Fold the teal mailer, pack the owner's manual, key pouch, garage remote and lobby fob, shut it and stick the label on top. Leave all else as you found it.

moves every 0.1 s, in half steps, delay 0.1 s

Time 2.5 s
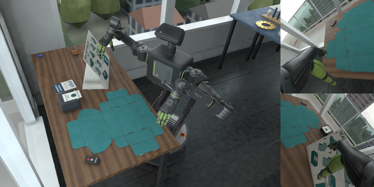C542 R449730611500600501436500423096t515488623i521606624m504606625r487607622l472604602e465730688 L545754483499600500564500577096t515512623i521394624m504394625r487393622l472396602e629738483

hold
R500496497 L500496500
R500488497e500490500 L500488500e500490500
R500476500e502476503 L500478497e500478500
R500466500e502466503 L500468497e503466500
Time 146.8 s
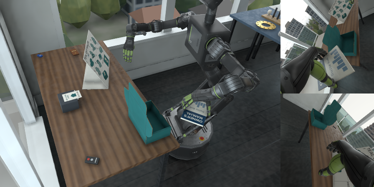C542 R492748624499599486491486401082t515498625i521595625m504595625r488596621l473596606e542721706 L573696443486598489590508457096t515518621i521402625m504402626r488408622l472407608e645684483

hold
hold
L481522529497510502500
L459548552495518506500t498486504
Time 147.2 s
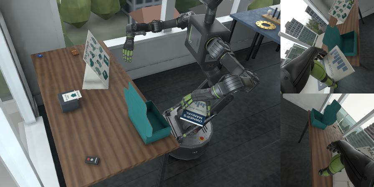C542 R492748624499599486490486401082t515498625i521595625m504595625r488596621l473596606e542721706 L572696444485598489590509457096t514518621i521402625m504402626r488408622l472407608e645684483

L450560564493522508500
L450558564493522508500
L450558564493524508500
L450560564493524508500
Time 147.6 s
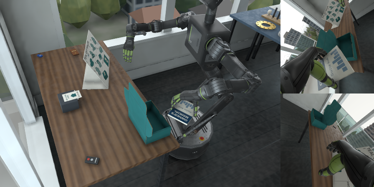C542 R492748624499599486490486401082t515498625i521595625m504595625r488596621l473596606e542721706 L561709456479597487581510443096t513518621i521402625m504401625r488408622l472407608e648686484

L450560564493522508500
L450560564493522508500
L450558564493524508500t500487504
L450558564493524508500
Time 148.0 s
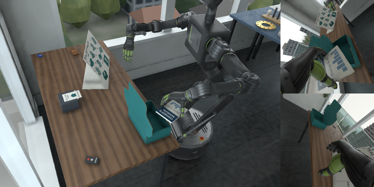C542 R492748624499599486490486401082t515498625i521595625m504595625r488596621l473596606e542721706 L549723469472595486570510429096t513518621i521402625m504401625r488408622l472407608e647686483

L450558564493522508500
L449558562493522508500
L449558562493524508500
L449558562493522508500
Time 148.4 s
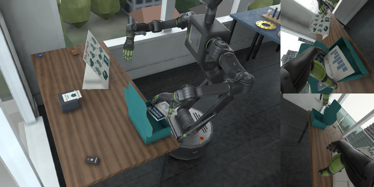C542 R492748624499599486490486401082t515498625i521595625m504595625r488596621l473596606e542721706 L538736482465593487557509418096t513518621i521402625m505402625r488408622l472407608e640686482

Re498500497 L450558564493522508500t501486504e440496496
L455554557493520508500
L473530534495514504500
L493508515498506501500
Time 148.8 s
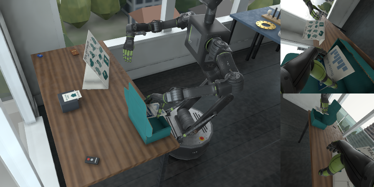C542 R492748624499599486490486401082t515498625i521595625m504595625r488596621l473596606e542721706 L527748494459591488543508410096t515518621i521402625m505401625r488408622l472407608e627685481

hold
hold
hold
hold
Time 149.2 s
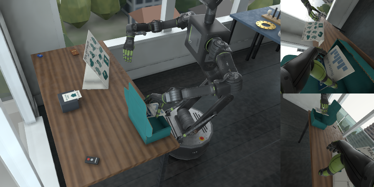C542 R492748624499599486490486401082t515498625i521595625m504595625r488596621l473596606e542721706 L527748495459590488542508410096t515517621i521402625m505401625r488408622l472407608e626686481

L496520495496500508500
L494544492492500513500t498488504i500510502
L497556492494500512500
L499558496
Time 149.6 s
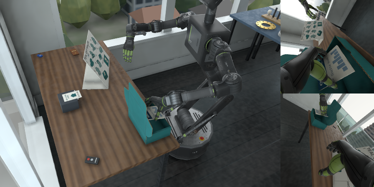C542 R492748624499599486490486401082t515498625i521595625m504595625r488596621l473596606e542721706 L525755493454587486542507409096t514518621i521402625m505402625r488408622l472407608e626687481

L502558499500500500500
L501558502502500493500
L501554502507500485500
L500550500511500477500
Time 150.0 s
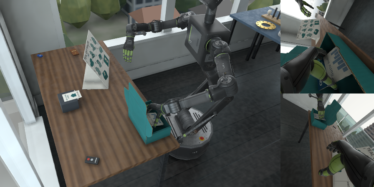C542 R492748624499599486490486401082t515498625i521595625m504595625r488596621l473596606e542721706 L525768493455589487542507409096t514519620i521402626m505402625r488408622l472407608e621691482

L497542500513500473500
L494534499513500471500t501486505i499509501m499505500
L496526498512498472500
L497520500511498477500
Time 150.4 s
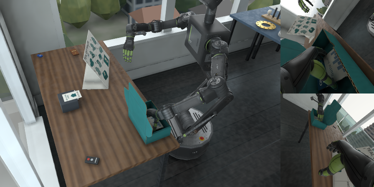C542 R492748624499599486490486401082t515498625i521595625m504595625r488596621l473596606e542721706 L525778493474596496543508410096t514519620i521403626m504402625r488409622l472407608e610695484

L500510500505500486500
L501500502501500494500
L501496502
hold
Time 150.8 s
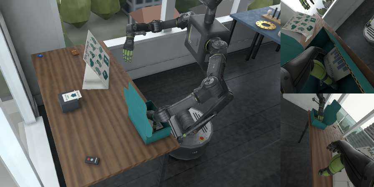C542 R492748624499599486490486401082t515498625i521595625m504595625r488596621l473596606e542721706 L525780492483598500544508411096t515518621i521402625m504402625r488409622l472407608e603697486

Lt499490503i500507501m500504500
Lt500497501i500502500m500501500
Lt500501500i500499500m500499500r500499500l500499500
Lt500503498i500497500m500497500r500496500l500497499
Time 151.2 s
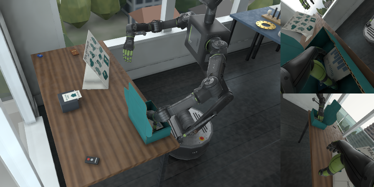C542 R492748624499599486490486401082t515498625i521595625m504595625r488596621l473596606e542721706 L524780492483598500544507411096t515519620i521402625m504401625r488409622l472407608e603697486

Lt500506497i500496500m500495500r500494500l500496498
Lt500506496i500489496m500488497r500482497l500488494
Lt500498501m500490498l500489494
Lt501494502i500494497m500494498r500488498
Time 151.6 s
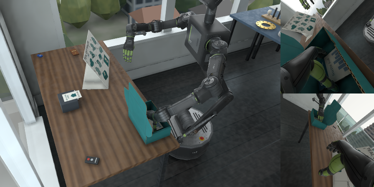C542 R492748624499599486490486401082t515498625i521595625m504595625r488596621l473596606e542721706 L524780492483598500544507411096t515525617i521394623m504393624r488396621l472401605e603697486

Lt501493503r500496499
Ll500496498
hold
Lt496499500l499496498
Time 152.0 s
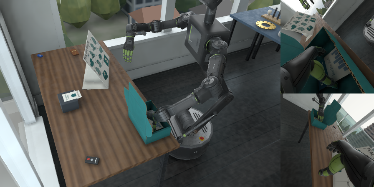C542 R492748624499599486490486401082t515498625i521595625m504595625r488596621l473596606e542721706 L524780492483598500544507411096t516517620i521390621m504389623r488389619l473395602e603697486

Lt500499500l499497498
Lt500499500
Ll499498498
hold
Ll499497498
R501496504498502501500 L501494502
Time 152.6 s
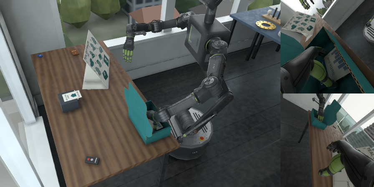C542 R492748624499599486490486401082t515498625i521595625m504595625r488596621l473596606e542721706 L524780492483598500544507411096t515517620i521390621m504389623r488389619l472394601e603697486

R502480513489512505500 L501472502
R503464525479522508500 L502448503l500500499
R505456531475526510500 L506430505
R505456531475526510500 L508422507e520462490
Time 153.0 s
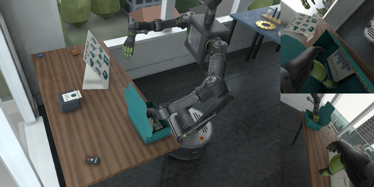C542 R492743627492597477481476405082t515498625i521595625m504595625r488596621l473596606e546722711 L524773493482598499544507411096t515517620i521390621m504389623r488389619l472392600e605694485

R504458529475526510500 L508418507l499497498e519460491
R503458528473526510500 L508420507l499496498
R503458528473526510500 L506448505
R504460529475526510500 Ll501500500
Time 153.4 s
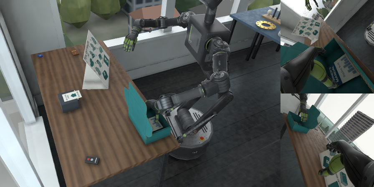C542 R492734632479590462466457417082t515498625i521595625m504595625r488596621l473596606e556720722 L526757494482598499544507411096t515517620i521390621m504389623r488389619l471391599e611686483

R503460528475526510500 Ll501501501
R504460526475526510500
R506460525475526510500
R508460524475524510500
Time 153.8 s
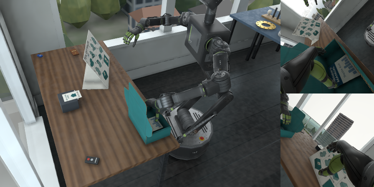C542 R492725637464580453455440434082t515498625i521595625m504595625r488596621l473596606e566717731 L526757494483598499544507411096t515517620i521390621m504389623r488389619l472391599e611685483

R506474515485514506500
hold
R500498500500502500500
hold
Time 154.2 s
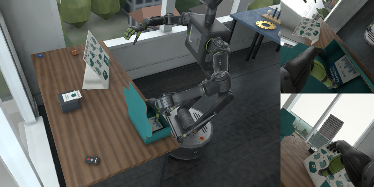C542 R492720639456574449451433444082t515498625i521595625m504595625r488596621l473596606e572717734 L526757494483598499544507411096t515517620i521390621m504389623r488389619l472392600e611685483

hold
R502498503
hold
L503496500
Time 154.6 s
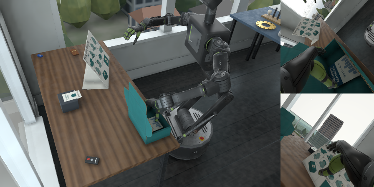C542 R492721639456574450451433444082t515498625i521595625m504595625r488596621l473596606e572717733 L526757494483598499544507411096t515517620i521390621m504389623r488389619l472392600e611685483

hold
hold
L503498500
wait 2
B501499503
B503495510
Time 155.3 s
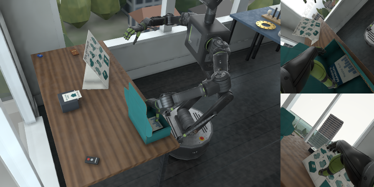C542 R492721639456574450451433444082t515498625i521595625m504595625r488596621l473596606e572717733 L526757494483598499544507411096t515517620i521390621m504389623r488389619l472392600e611685483

B507489521
B512482532
L498496507500500500500 B516477542
B519472552
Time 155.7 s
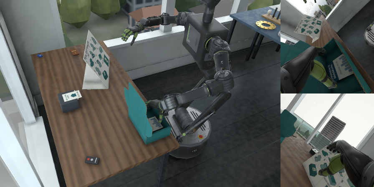C542 R486720634460574447455433440082t515498625i521595625m504595625r488596621l473596606e561717734 L531757491483598498550507414096t515517620i521390621m504389623r488389619l472392600e615685486

B522468560
B525465567
B528462572
B529460577
